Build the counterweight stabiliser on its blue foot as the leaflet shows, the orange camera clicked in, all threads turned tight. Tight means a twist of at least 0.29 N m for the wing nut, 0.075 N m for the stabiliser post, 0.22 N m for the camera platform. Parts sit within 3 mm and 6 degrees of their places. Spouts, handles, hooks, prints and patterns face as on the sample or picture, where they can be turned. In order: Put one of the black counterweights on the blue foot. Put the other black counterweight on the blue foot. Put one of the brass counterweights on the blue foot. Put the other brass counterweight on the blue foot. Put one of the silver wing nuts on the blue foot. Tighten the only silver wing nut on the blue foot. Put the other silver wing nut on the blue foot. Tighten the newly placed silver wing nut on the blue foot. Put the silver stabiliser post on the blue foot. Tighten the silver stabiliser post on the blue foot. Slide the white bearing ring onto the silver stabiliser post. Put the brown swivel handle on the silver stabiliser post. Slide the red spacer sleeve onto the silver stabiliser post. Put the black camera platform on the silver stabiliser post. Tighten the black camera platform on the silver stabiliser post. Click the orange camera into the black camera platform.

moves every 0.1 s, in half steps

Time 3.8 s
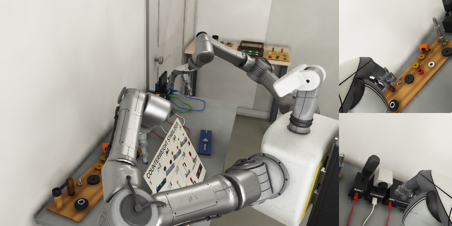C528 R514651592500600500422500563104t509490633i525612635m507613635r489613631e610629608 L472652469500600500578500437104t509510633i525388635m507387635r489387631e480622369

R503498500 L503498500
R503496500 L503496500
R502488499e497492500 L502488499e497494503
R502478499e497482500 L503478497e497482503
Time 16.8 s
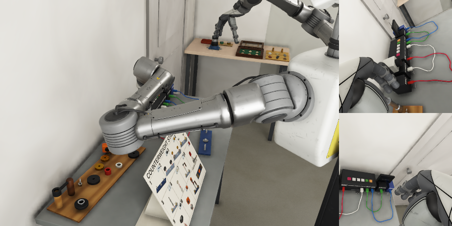C528 R564592610500600500441500581104t509490633i525612635m507613635r489613631e661570600 L480652544500600499509499400070t512492634i526406636m506406635r489457571e470608432

L499610502502536501500
L498608499500536500500
L495600496500536500500
L491596496502538501500
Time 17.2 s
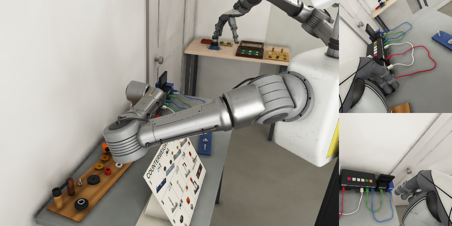C528 R564592610500600500441500581104t509490633i525612635m507613635r489613631e661571600 L480674544500600499482499402070t512492634i526406636m506406635r489457571e472616432

L483588500502538501500
L476582505500538500500
L469576512500538500500
L461572516500538500500
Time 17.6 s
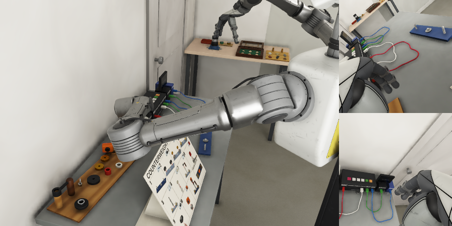C528 R564592610500600500441500581104t509490633i525612635m507613635r489613631e661570600 L474692546500600499456500410070t512492634i526406636m506406635r489457571e474620439

L455562522502536501500
L454552526500534503500
L460540525500528503500
L472528519499520502500
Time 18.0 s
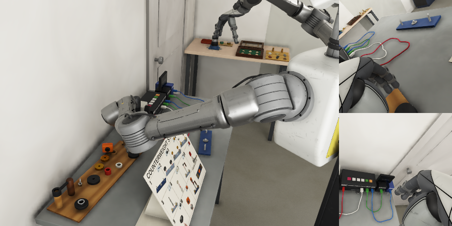C528 R564592610500600500441500581104t509490633i525612635m507613635r489613631e661570600 L465703551501600500437500423070t512492634i526406636m506406635r489457571e478624456

L482514512499512502500
L492502504
hold
hold
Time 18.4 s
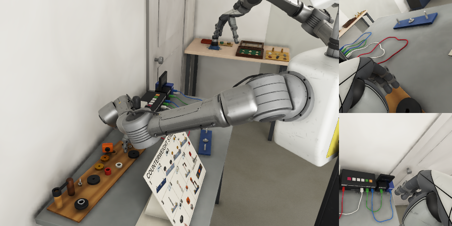C528 R564592610500600500441500581104t509490633i525612635m507613635r489613631e661570600 L463704553500600499434500425070t512492634i526406636m506406635r489457571e481625462

hold
hold
hold
L504496498
hold
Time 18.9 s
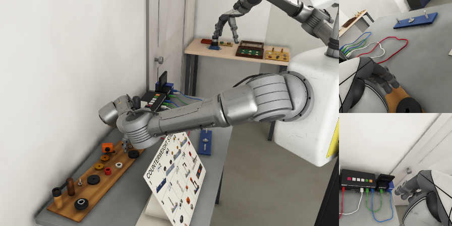C528 R564592610500600500441500581104t509490633i525612635m507613635r489613631e661570600 L463705553500600499434499425070t512492634i526406636m506406635r489457571e480625462

hold
hold
L502498497
hold
L502502497
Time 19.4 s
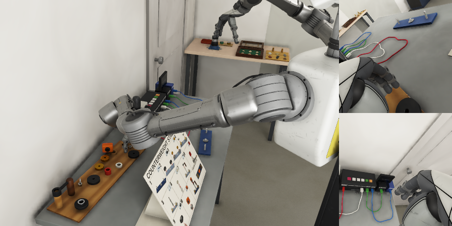C528 R564592610500600500441500581104t509490633i525612635m507613635r489613631e661570600 L463704552500600499434499425070t512492634i526406636m506406635r489457571e480625462

L501506498
L503508500
L504508498502500501500
L502510497
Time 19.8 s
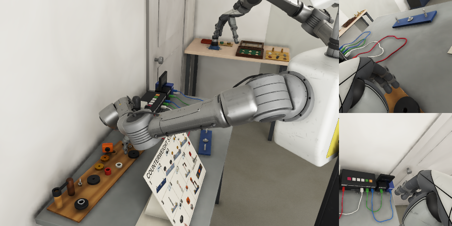C528 R564592610500600500441500581104t509490633i525612635m507613635r489613631e661570600 L463707552500600500434500425070t512492634i526406636m506406635r489457571e481626462

L502510497
L503510500
L503510500
L503508500
